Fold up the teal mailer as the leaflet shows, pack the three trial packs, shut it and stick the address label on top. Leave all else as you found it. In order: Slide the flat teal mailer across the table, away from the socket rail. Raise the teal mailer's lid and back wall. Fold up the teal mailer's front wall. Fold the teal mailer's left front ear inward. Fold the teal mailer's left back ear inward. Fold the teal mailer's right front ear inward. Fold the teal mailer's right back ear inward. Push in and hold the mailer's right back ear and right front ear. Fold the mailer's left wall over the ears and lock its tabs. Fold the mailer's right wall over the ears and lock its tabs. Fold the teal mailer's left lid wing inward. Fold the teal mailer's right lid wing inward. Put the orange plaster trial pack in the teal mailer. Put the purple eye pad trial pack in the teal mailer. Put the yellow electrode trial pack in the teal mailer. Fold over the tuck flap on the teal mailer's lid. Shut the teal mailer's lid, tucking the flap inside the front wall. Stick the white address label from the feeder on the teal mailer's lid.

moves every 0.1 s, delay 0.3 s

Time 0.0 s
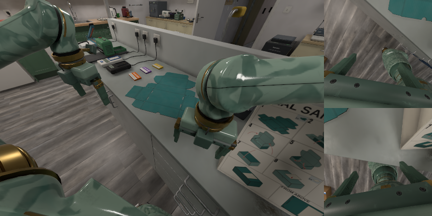C545 R527577287500600501591500459110e595511265 L439565326500600500591500459110e379532293 E524545

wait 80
R500497499e498491497 L500497499
R500491499e494473492 L500490499e500494500
R499482498e490460487 L499482498501500500500e500489500
R499475498501500500500e489458485 L499476498e501485500
R500478499e492466488 L500478499e501485500
R501482500e493472491 L501482500e501486501
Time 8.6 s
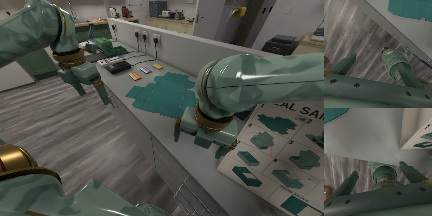C545 R527576288500600501591500459110e593503262 L440564327500600500591500459110e380531294 E524545

R501483501e493473492 L500483501e501485500
R500486500499500500500e492475494 L500487500e500484499
R500494499e494484497 L500494500499500500500
hold
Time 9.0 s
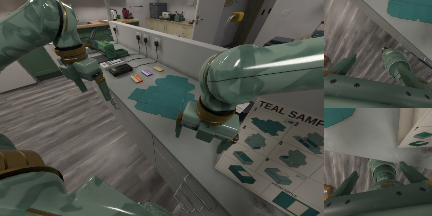C545 R528575290500600501591500459110e592499262 L441563330500600500591500459110e382533297 E524545

hold
hold
hold
hold
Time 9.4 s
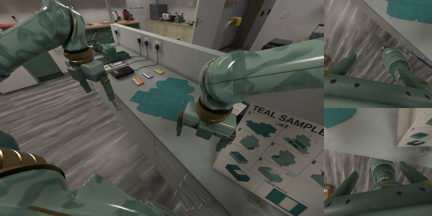C545 R529578293500600500591500459110e590498263 L442565332500600499591500459110e383534299 E524545

L500500499
hold
R500500500
hold
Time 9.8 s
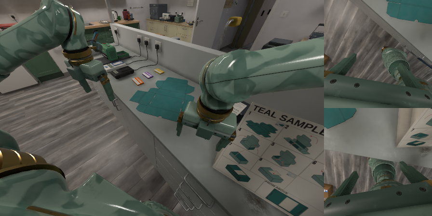C545 R529578293500600501591500459110e590498262 L442565332500600499591500459110e383534299 E524545

hold
hold
hold
hold
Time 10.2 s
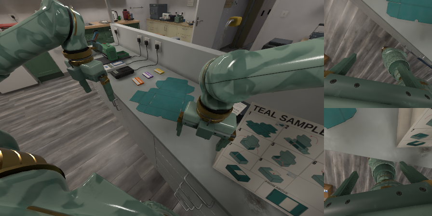C545 R529578293500600501591500459110e590498262 L442565332500600499591500459110e383534299 E524545

hold
hold
hold
hold
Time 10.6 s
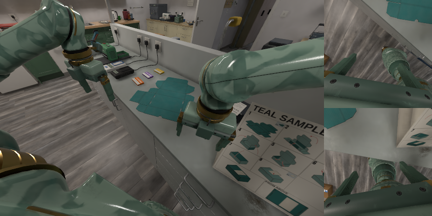C545 R529578293500600501591500459110e590498262 L442565332500600499591500459110e383534299 E524545

hold
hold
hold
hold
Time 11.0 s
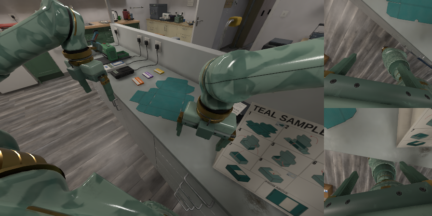C545 R529578293500600501591500459110e590498262 L442565332500600499591500459110e383534299 E524545

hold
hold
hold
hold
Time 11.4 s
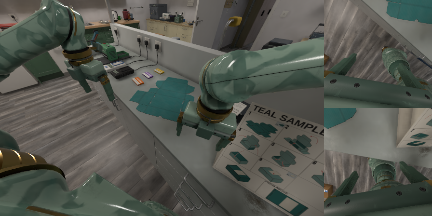C545 R529578293500600501591500459110e590498262 L442565332500600499591500459110e383534299 E524545

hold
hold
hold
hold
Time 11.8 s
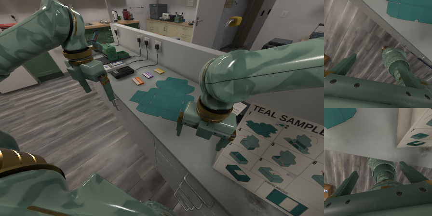C545 R529578293500600501591500459110e590498262 L442565332500600499591500459110e383534299 E524545

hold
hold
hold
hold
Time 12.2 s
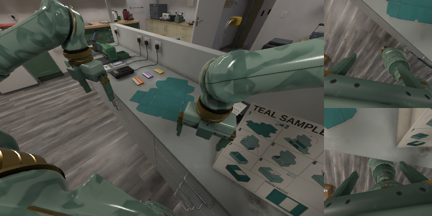C545 R529578293500600501591500459110e590498262 L442565332500600499591500459110e383534299 E524545

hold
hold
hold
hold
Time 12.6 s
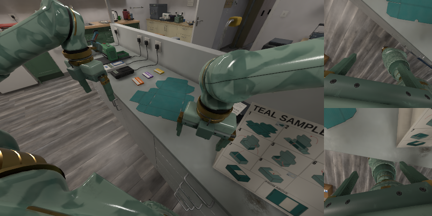C545 R529578293500600501591500459110e590498262 L442565332500600499591500459110e383534299 E524545

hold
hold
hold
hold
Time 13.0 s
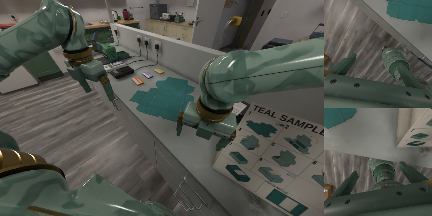C545 R529578293500600501591500459110e590498262 L442565332500600499591500459110e383534299 E524545

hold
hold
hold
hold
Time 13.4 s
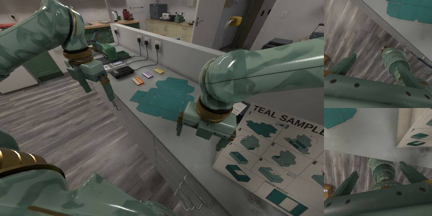C545 R529578293500600501591500459110e590498262 L442565332500600499591500459110e383534299 E524545

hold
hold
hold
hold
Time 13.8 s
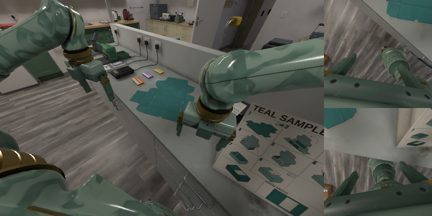C545 R529578293500600501591500459110e590498262 L442565332500600499591500459110e383534299 E524545

B500501500
B501505498
B503512496
B505518494
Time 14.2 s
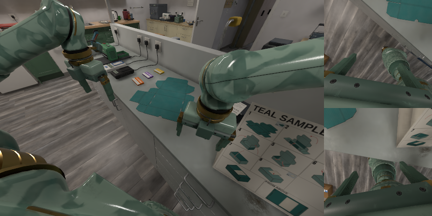C545 R529578293500600501591500459110e590498262 L442565332500600499591500459110e383534299 E524545

B506525491
B507531489
B509537487
B510542485
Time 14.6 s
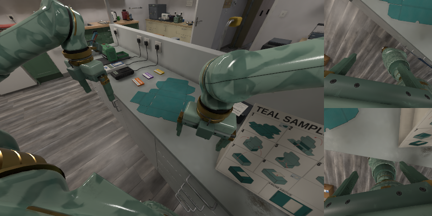C545 R529578293500600501591500459110e590498262 L442565332500600499591500459110e383534299 E524545

B511546483
B513550482
B514555481
B514558480
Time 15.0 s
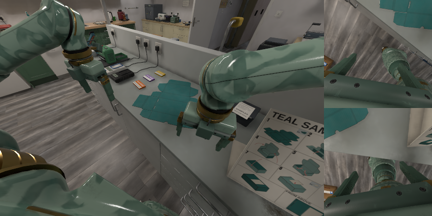C545 R529578293500600501591500459110e590498262 L442565332500600499591500459110e383534299 E524545

B515559479
B515561478
B515562478
B516562478
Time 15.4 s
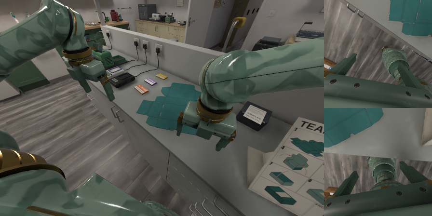C545 R529578293500600501591500459110e590498262 L442565332500600499591500459110e383534299 E524545

B516562479
B515561479
B514558479
B514555480
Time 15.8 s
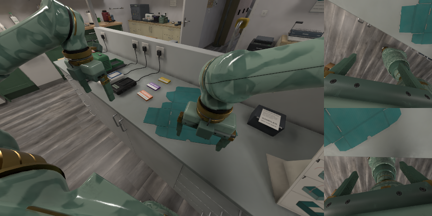C545 R529578293500600501591500459110e590498262 L442565332500600499591500459110e383534299 E524545

B513552482
B512548483
B511543485
B509538487
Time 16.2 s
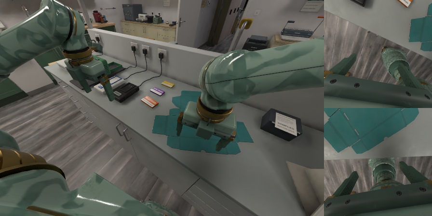C545 R529578293500600501591500459110e590498262 L442565332500600499591500459110e383534299 E524545

B507533489
B506527490
B505520493
B504514495
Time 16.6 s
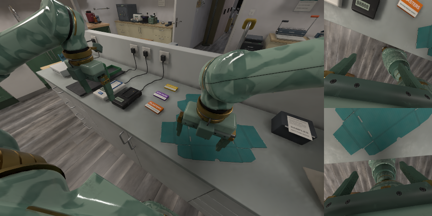C545 R529578293500600500591500459110e591498262 L442565332500600499591500459110e383534299 E524545

B502507497
hold
hold
E499500
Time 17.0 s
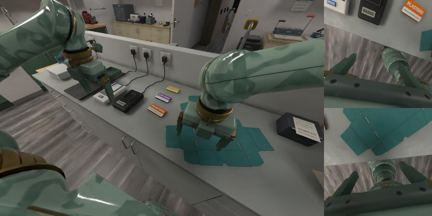C545 R529578293500600500591500459110e590498262 L442565332500600499591500459110e383534299 E524545

E483502
E455505
E424509
E405511
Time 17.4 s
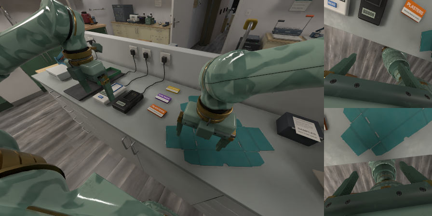C545 R529578293500600501591500459110e590498262 L442565332500600499591500459110e383534299 E524545

E405511
E427508
hold
hold
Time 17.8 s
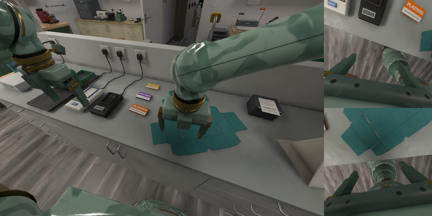C547 R512577298500600501599500483110e579497284 L418565314500600499599500484110e369534267 E510547

hold
hold
hold
hold
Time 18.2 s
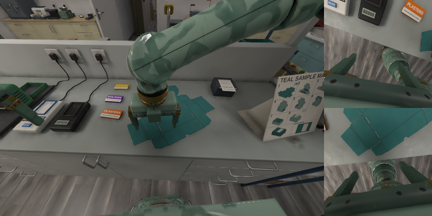C549 R496577299500600501600500508110e564497301 L400564291500600499600500508110e365533233 E496549

hold
hold
hold
hold
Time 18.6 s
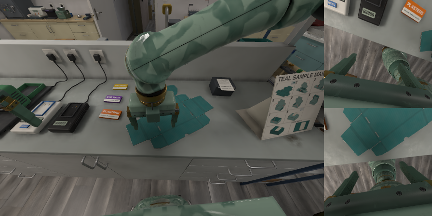C549 R495577299500600501600500509110e564497302 L400564290500600499600500509110e365533232 E495549

R500501500500499500500
R501503502501496501500e503511506
R502507505501493501500e510521512
R503510508502491502500e512530515
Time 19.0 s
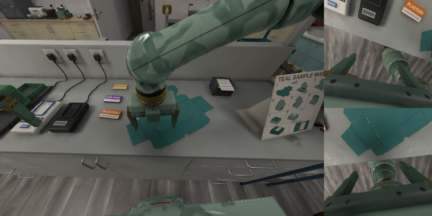C549 R495577299500600501600500509110e564497302 L400564290500600499600500509110e365533232 E495549

R502513512504490504500e515538516
R503515516506490505500e519547516 Le500500500
R505517521508491505500e521552513
R508519527509494505500e523558509
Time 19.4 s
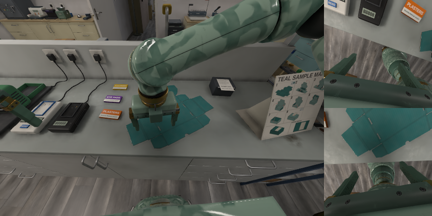C549 R496580302497600503598502520110e568509308 L400564290500600499600500509110e365533232 E495549

R512520530511496504500e524560504
R516521531512499503500e524559498
R519520530512502502500e523554493
R522518527511504501500e521546490
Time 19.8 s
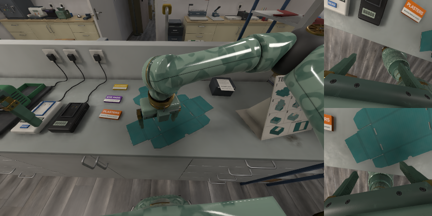C549 R498587310490599511595506531110e575527312 L400564291500600499600500509110e365533232 E495549

R523516523510504499500e518539489
R521513518508504498500e514529489
R516509512506503498500e510520491
R509504506504502499500e505510495
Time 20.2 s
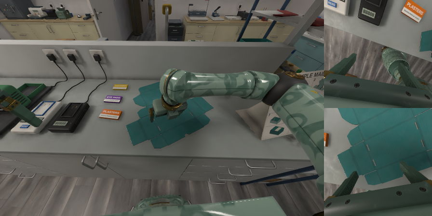C549 R505595323487595527595504530110e585549309 L400564290500600499600500509110e365533232 E495549

hold
hold
hold
hold
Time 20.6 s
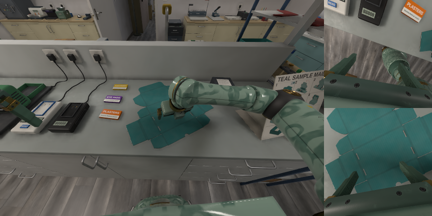C549 R512599329490593536597500526110e590559306 L400564291500600499600500509110e365533232 E495549

hold
hold
hold
R500499499 L511506513502498500495
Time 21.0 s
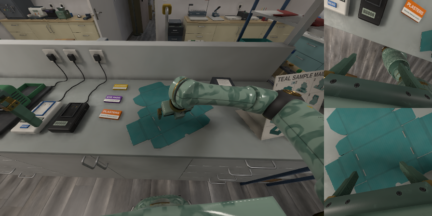C549 R512599329490593536597500526110e590559306 L400564291500600499600500509110e365533232 E495549

L522513528504497499490
L532520541504496499500
L539524549504496499495
L542526552505496499500
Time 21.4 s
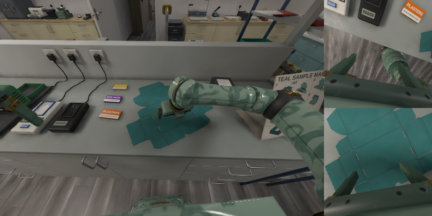C549 R512599329490593536597500526110e590559306 L402565293500600500599500510104e365533235 E495549

L543526553506496498495
L543525553506496498500
L543525553506496499495
L543526553506496499500
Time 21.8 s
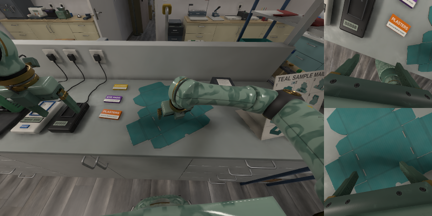C549 R512599329490593536597500526110e590558306 L419577315501600506599498517090e373536260 E495549

L541525552506496499495
L536521545506496499500
L528516534506497499500
L515509519504498499500e515512511
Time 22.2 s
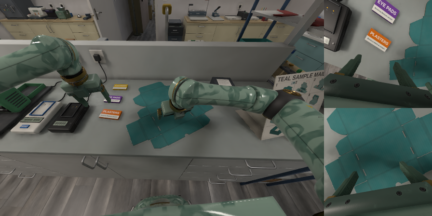C549 R512599329490593536597500526110e590558306 L434587335502599512598496522085e384540276 E495549

L505502507
hold
hold
hold
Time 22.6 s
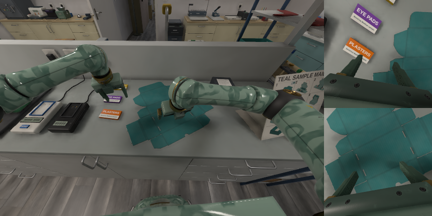C549 R512599329490593536597500526110e590558306 L446594349502598517596493526080e396546287 E495549

hold
hold
hold
hold
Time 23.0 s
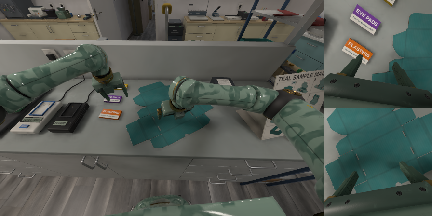C549 R512599329490593536597500526110e590558306 L446594350502598518596493526080e396546287 E495549

R509505511496500499483 L518507514499500500484
R517510523493500498466 L536515529498500501468
R522513530492501498500 L546519537497501502500
R522512528492501498483 L545518536497501501484
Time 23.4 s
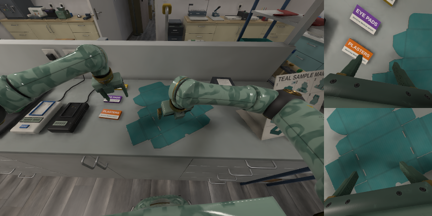C549 R512599329490593536597500526110e590558306 L446594350502598518596493526080e396546287 E495549

R518512523493500499500 L541517532498500501500
R515514520494500499500 L537516530499500501500
R514519517493500498483 L534520526503501500484
R510523512493500498500 L528527521508501499500
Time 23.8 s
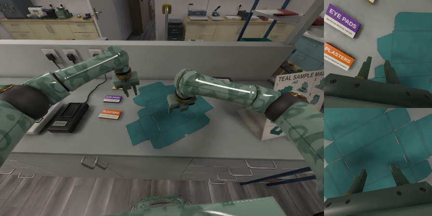C549 R521604341494597524597500525059e593560304 L464602365501599512597496525031e426549300 E495549

R506522506493501498482 L519529515509501498484
R503517501492501498500 L510525508505501499500
R501512499494500498500 L504518503501500500500
R500508499 L501511501
